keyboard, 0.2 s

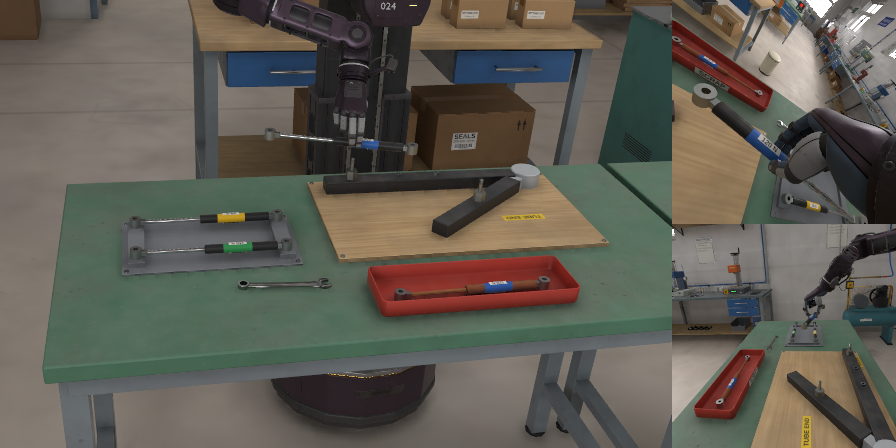R 78 657 1546, 0 100 0, -3 0 -100, 13, tips 13 24 104, 19 50 105, 6 49 105, -8 36 47, -18 35 43. Base. Camera 843, 3 48 88, 100 -6 0

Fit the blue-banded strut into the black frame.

> w1 x13 B -4 56 -2.5
